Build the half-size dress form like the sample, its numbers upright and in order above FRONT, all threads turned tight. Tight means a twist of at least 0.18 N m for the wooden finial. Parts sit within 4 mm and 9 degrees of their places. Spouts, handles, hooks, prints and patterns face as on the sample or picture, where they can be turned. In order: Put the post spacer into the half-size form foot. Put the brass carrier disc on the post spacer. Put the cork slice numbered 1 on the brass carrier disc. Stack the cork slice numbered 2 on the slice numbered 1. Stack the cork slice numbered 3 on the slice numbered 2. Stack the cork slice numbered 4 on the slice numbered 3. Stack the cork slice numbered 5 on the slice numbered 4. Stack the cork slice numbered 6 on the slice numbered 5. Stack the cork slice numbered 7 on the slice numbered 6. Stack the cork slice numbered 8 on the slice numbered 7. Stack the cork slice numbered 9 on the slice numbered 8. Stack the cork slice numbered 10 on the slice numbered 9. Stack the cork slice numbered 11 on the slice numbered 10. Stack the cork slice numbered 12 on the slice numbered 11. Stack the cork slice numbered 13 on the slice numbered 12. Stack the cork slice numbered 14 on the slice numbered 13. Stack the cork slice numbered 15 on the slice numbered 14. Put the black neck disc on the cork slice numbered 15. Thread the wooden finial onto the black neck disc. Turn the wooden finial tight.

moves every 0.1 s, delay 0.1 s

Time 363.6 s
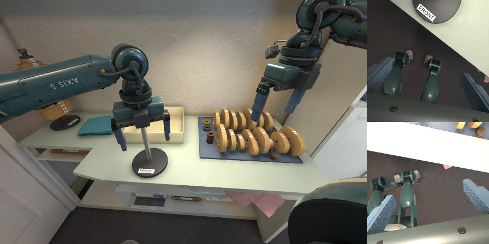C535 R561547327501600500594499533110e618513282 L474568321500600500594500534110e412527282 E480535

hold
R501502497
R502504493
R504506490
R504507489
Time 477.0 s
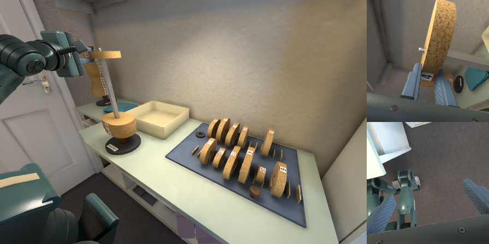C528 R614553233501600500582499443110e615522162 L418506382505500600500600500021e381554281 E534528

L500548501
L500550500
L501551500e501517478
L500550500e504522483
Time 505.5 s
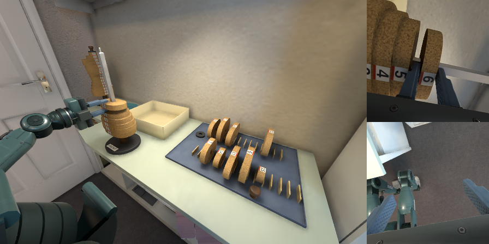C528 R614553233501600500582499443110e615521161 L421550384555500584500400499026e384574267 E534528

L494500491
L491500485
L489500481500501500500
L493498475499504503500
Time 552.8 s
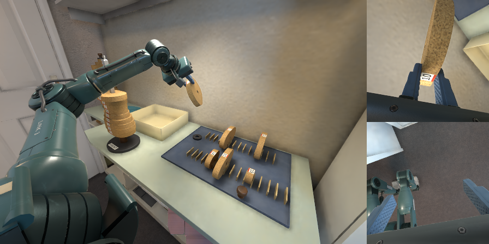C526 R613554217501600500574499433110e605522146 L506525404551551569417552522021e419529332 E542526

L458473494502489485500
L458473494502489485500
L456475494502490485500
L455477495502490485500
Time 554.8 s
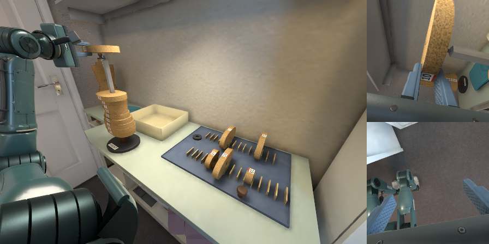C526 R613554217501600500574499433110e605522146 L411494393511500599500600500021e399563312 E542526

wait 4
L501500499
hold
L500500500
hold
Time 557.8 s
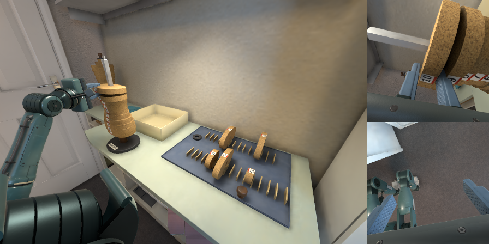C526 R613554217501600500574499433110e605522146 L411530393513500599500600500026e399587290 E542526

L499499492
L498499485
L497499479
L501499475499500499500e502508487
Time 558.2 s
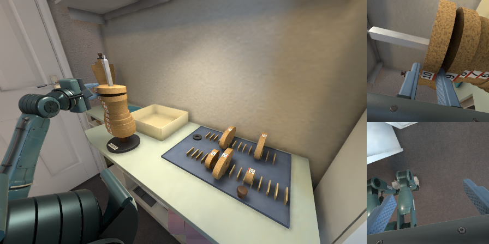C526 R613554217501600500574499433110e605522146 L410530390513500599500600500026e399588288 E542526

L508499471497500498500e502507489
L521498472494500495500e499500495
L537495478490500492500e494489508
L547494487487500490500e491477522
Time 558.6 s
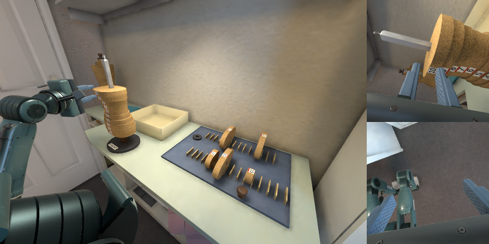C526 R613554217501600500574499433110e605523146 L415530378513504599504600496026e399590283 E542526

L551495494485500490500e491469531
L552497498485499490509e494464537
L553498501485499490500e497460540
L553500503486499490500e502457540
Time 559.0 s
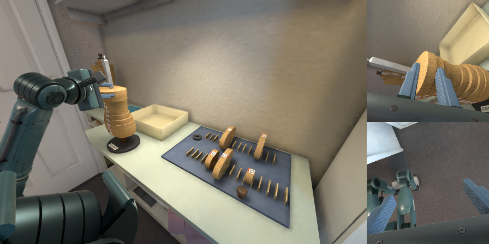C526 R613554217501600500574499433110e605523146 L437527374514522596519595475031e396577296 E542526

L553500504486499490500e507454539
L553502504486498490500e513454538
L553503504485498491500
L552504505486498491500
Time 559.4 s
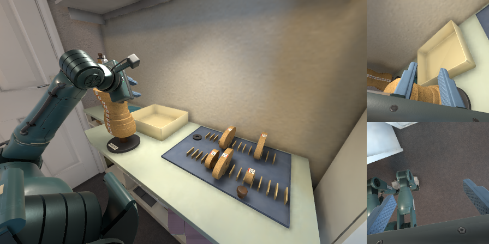C526 R613554217501600500574499433110e605522146 L463528376517542589535582455035e401553317 E542526

L553504505487498492500
L553505505487498492500
L552506505487497492500
L552508505487497492500
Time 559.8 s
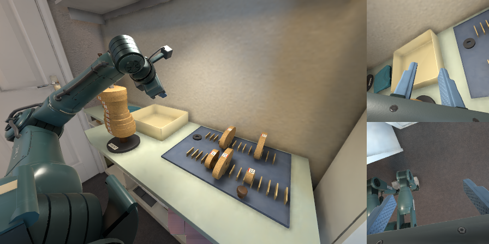C526 R613554217501600500574499433110e605522146 L486530379521557579546566440035e413536329 E542526

L552508504488497493500e535470518
L552509503489497494500e537471515
L552509503489496494500
L552511503489496494500
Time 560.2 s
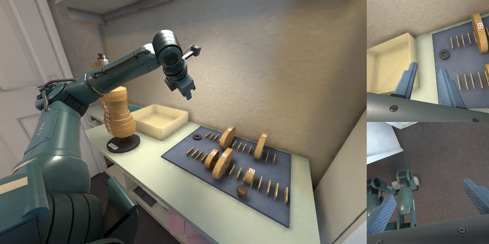C526 R613554217501600500574499433110e605522146 L510534381523569569555549432035e430523336 E542526

L552512503490496494500
L551512502491496494500
L551513501491496494500
L551514500492496495500
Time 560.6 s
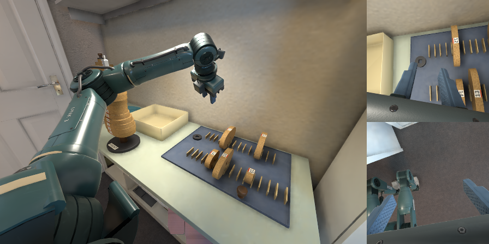C526 R613554217501600500574499433110e605522146 L532539382525577559563533430035e450519341 E542526

L551515500492496495500e545495502
L550516500492496495500
L550518499493495495500
L549519498494495496500
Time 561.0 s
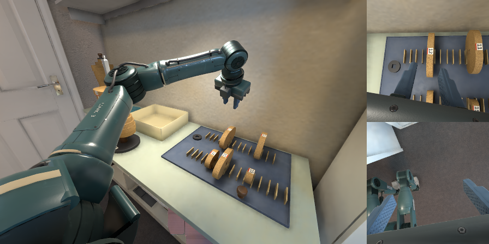C526 R613554217501600500574499433110e605522146 L552545382527582551569520431035e465518341 E542526

L548520497494495496500
L548522497494495496500
L546525497495495496500
L543528496496496496500
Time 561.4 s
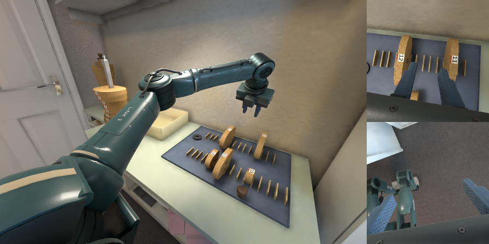C526 R613554217501600500574499433110e605522146 L574555381528585545576509435035e487522339 E542526

L536530496496496496500
L526528497497496497500e526513489
L514522499498498498500
L505513500499499499500
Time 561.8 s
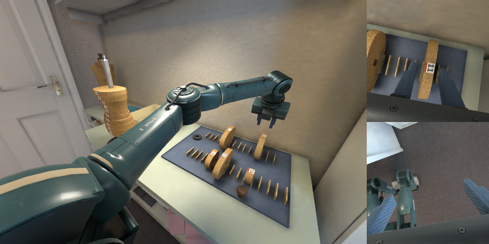C526 R613554217501600500574499433110e605522146 L590569379529587541580501440035e504530333 E542526

hold
L500501500
hold
hold
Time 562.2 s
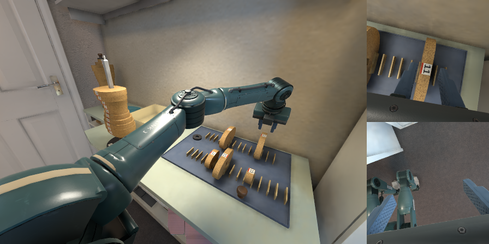C526 R613554217501600500574499433110e605523146 L591571379530587540581500441035e504531333 E542526

hold
hold
L499499501
hold
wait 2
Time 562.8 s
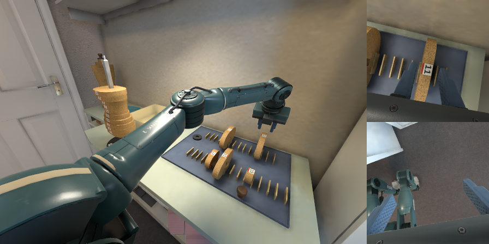C526 R613554217501600500574499433110e605523146 L591571379530587540581500441035e504531333 E542526

L502506502
L504513505
L505520506500501500500
L504523506
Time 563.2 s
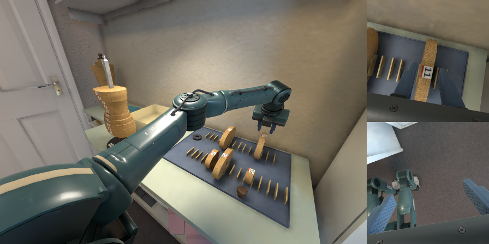C526 R613554217501600500574499433110e605523146 L592575380530587540580500441035e505532332 E542526

L503521503
L501516501
L500509500
hold
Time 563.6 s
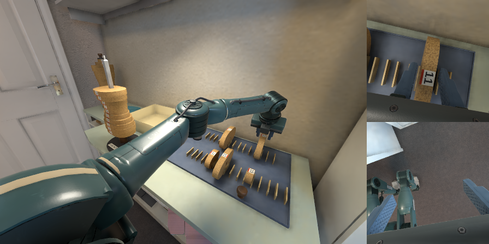C526 R613554217501600500574499433110e605523146 L593583382530587540580500440035e506538332 E542526

hold
hold
L500499500500500500481
hold
L500500500
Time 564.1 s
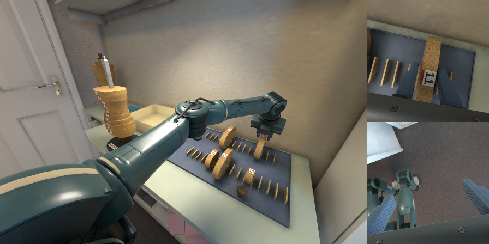C526 R613554217501600500574499433110e605523146 L593583382530587540580500440027e506538332 E542526

hold
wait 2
L500496500
L500489500
L498476500500500499500
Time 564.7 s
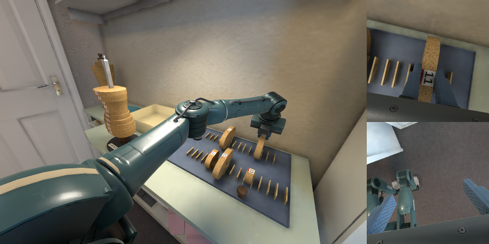C526 R613554217501600500574499433110e605523146 L593582382530587540580500440021e506537332 E542526

L494463500501499498500e491479502
L486456501501496495500
L476456501501494491500
L466459502502493488500
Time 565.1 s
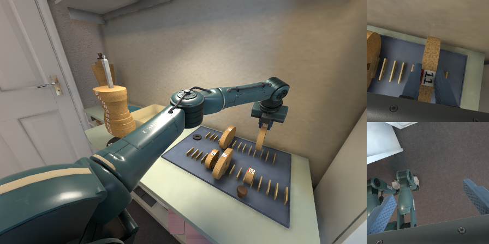C526 R613554217501600500574499433110e605522146 L590568382532585542582498442021e502530334 E542526

L461462502502492486500
L459464502502491485500
L458466503502490485500e445492509
L457468504501490485500e445493504
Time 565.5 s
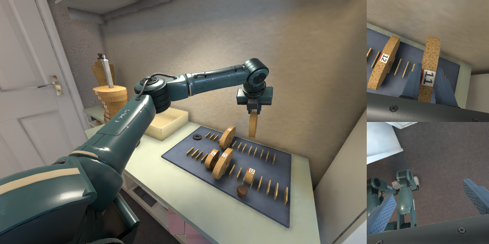C526 R613554217500600500574499433110e605522146 L573551382543576549586482452021e477524342 E542526

L455469504501490485500
L454470505502490485500
L455471505502491486500
L454471505501491486500
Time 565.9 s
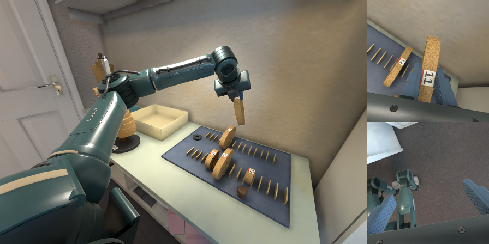C526 R613554217500600500574499433110e605523146 L551535384552561559585461466021e449524342 E542526

L453471505501491485500
L452472506502490485500
L452473506501490486500
L451473506501491486500
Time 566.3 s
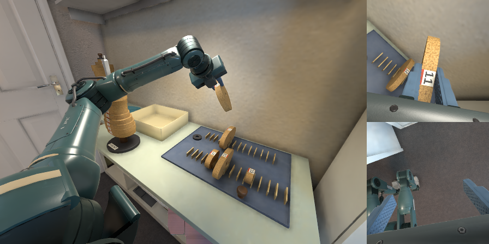C526 R613554217500600500574499433110e605523146 L530523386555548568578443476021e431529338 E542526

L451475506501491487500
L450476506501490487500
L450477505501490486500
L450478505502491486500
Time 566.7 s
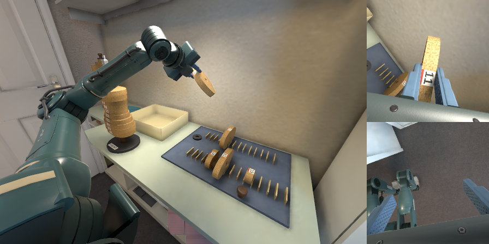C526 R613554217501600500574499433110e605523146 L508512389554535577568428486021e417535331 E542526

L448478506502491487500
L448480506501491487500
L447481505501490487500
L447482505501490487500
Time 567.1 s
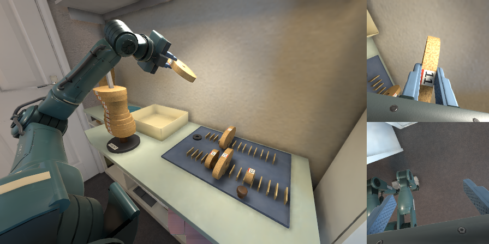C526 R613554217501600500574499433110e605523146 L488504391549524584555417492021e409541326 E542526

L446484505501490487500
Re500500500 L446486505501490487500e488517486
L445487504501490487500
L445488504501491487500
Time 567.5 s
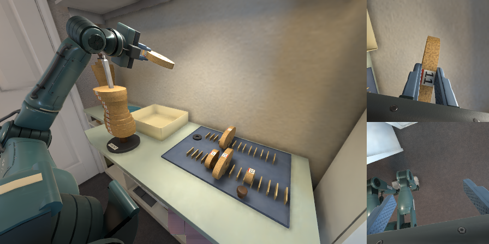C526 R613554217501600500574499433110e605523146 L464497393540514591538408498021e402547319 E542526

L444490504501491488500
L444492503502490488500
L444494502501490488500
L444497502501490488500e496514491
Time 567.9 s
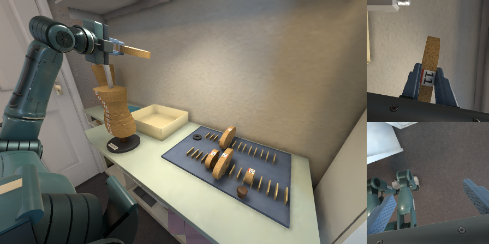C526 R613554217501600500574499433110e605522146 L439492394529506596520402500021e398554313 E542526

L446499502501491488500e498512494
L456500501501492490500
L470500500501494494500
L483500500501497497500
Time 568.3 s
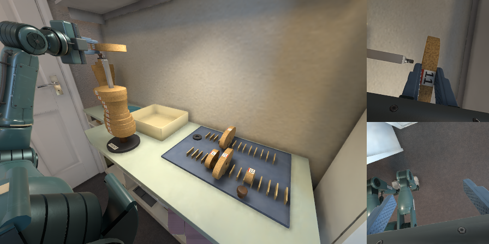C526 R613554217501600500574499433110e605522146 L415492395515501599502400500021e397559309 E542526

hold
L499500500
L501500500500500500500
hold
L499501500500499500500
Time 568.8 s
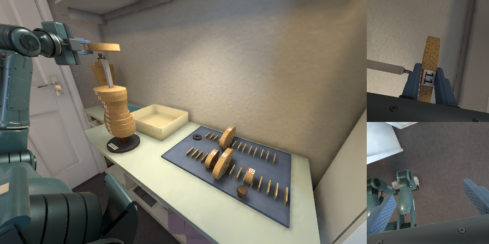C526 R613554217501600500574499433110e605522146 L412492395513500599500400500021e397559309 E542526

L497504500500498500500
L496508501500498500500
L498512501
L499514500
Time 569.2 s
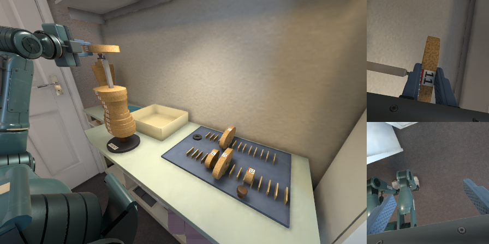C526 R613554217501600500574499433110e605522146 L410494395511500599500400500021e396562307 E542526

L500514500
L500515500
L501516500
L500523500e499515489
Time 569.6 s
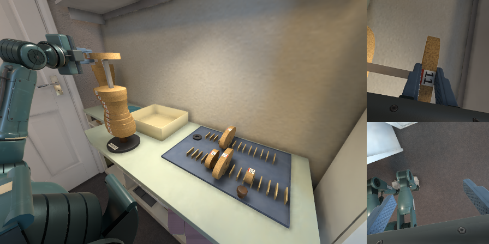C526 R613554217501600500574499433110e605522146 L410500395511499599500400499021e395565304 E542526

L498536502e500521485
L498540502
L498541502
L498535502
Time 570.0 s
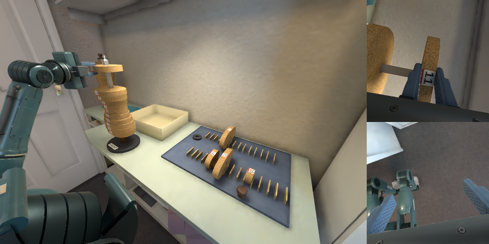C526 R613554217501600500574499433110e605522146 L411515395512500599501400499021e394575294 E542526

L498524502
L498514502
hold
hold
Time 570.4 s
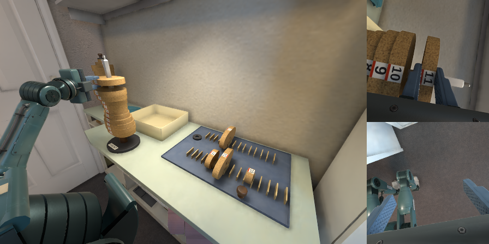C526 R613554217501600500574499433110e605522146 L411523394512500599500400500021e394578290 E542526

hold
L498501502500499499510
L498501502500499499505
hold
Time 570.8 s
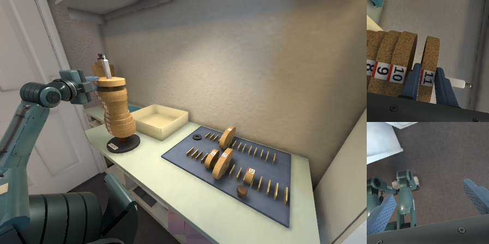C526 R613554217501600500574499433110e605522146 L411524395512500599500400500027e395579290 E542526

hold
L500499496
L499500490
L498500482e502508492
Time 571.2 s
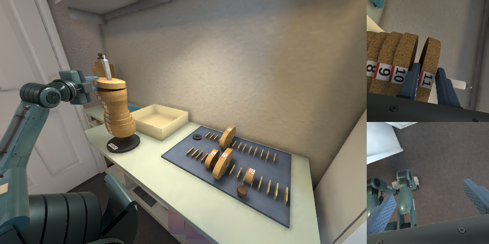C526 R613554217501600500574499433110e605522146 L410524393511500599500400500026e395579289 E542526

L497499474e502511487
L502500468500501502500e502511483
L511502463499503504500e501510479
L524504467498506507500e500506482
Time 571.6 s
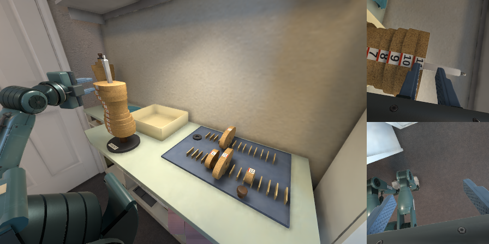C526 R613554217501600500574499433110e605522146 L412524380513501599503400500026e395584282 E542526

L539505475498510512500e498499490
L549505484498512514500e496492498
L553505492497512515500e494487507
L553506499497512515510e494483515
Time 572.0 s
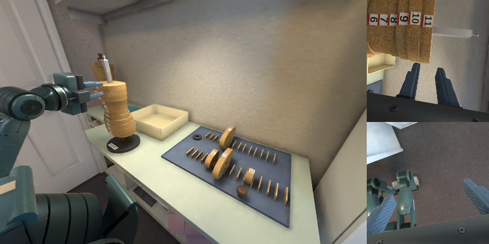C526 R613554217501600500574499433110e605523146 L428526372525507597519402502026e394583279 E542526

L553507503498512515500e494480520
L552506506498512514500e495477524
L552507508498512514500e498473529
L551507510498512515500e500471532
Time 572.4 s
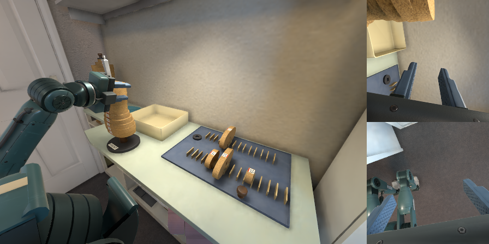C526 R613554217501600500574499433110e605523146 L452529374540517590541409500036e392575288 E542526

L551508512498512515500e504469536
L551508513498511514500e509467538
L551509514498511514500e513469539
L551509515498511515500
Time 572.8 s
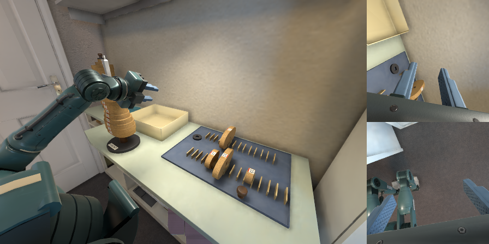C526 R613554217501600500574499433110e605523146 L478533380550532580562422492036e395558308 E542526

L550510516498511515500
L551511517499511515500
L551512517499511514500
L549513516499511514500
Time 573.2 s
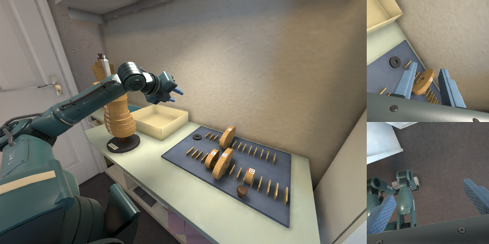C526 R613554217501600500574499433110e605522146 L500537388554546571576437483036e407544324 E542526

L549514516499511515500
L549515516499511515500e543476528
L548516515498510515500e545477524
L547516514499510515500e548480521
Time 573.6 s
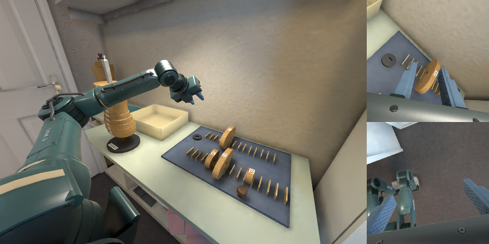C526 R613554217501600500574499433110e605522146 L522544395552560560585456471036e426533337 E542526

L547519512499511515500e551484518
L547521511499511515500e554487515
L544523509499510515500e554491511
L541526507499510515500e554495507
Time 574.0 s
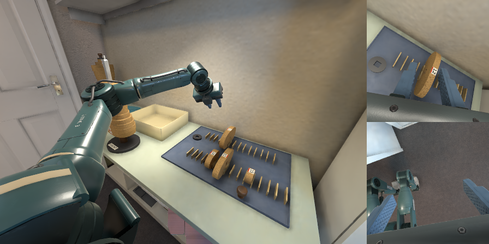C526 R613554217501600500574499433110e605523146 L540553399547571552587473459036e444529343 E542526

L540528505498510515500
L534530503498510514500
L527533501499509514500
L517530500499507512500
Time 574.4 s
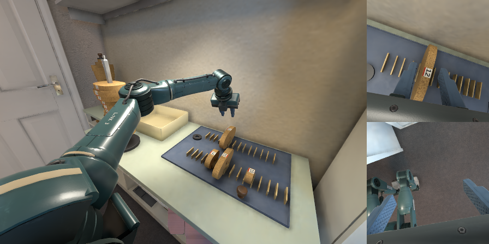C526 R613554217501600500574499433110e605522146 L558568401535584542583493445036e472529344 E542526

L508523500500505509500
L502513500500503504500
L500505500
hold
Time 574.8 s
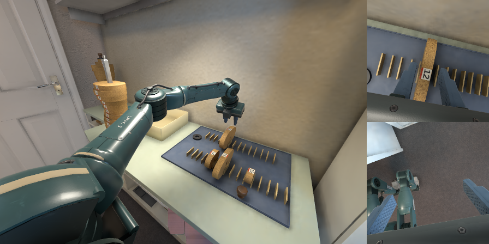C526 R613554217501600500574499433110e605522146 L560575401530587540580500441036e478531344 E542526

L500500500500500500500
hold
L500503501
L501509502500501500500
L502516502500502500500
L501522501500502500500e501507502
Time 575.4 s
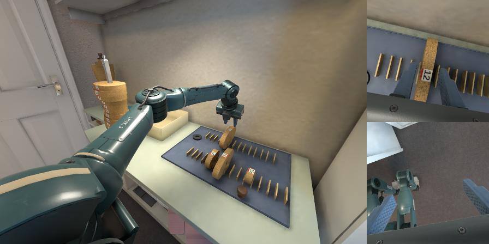C526 R613554217501600500574499433110e605522146 L561578402530587540580500439036e478534344 E542526

L500522501
L500519501500501500500
L500512500
L500505500
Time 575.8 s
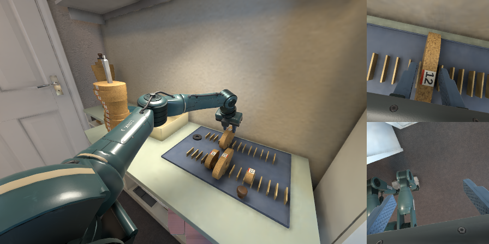C526 R613554217501600500574499433110e605522146 L561586402531587539579500438036e478536345 E542526

hold
hold
L500499500500500500480
hold
hold
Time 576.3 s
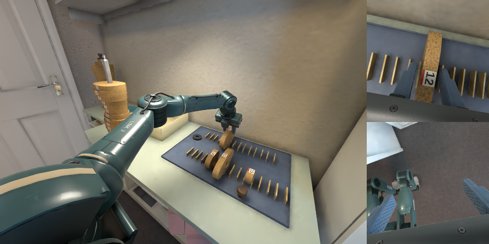C526 R613554217501600500574499433110e605523146 L561587402531587539579500438029e478537345 E542526

hold
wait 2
L500499500
L500493500
L499483500
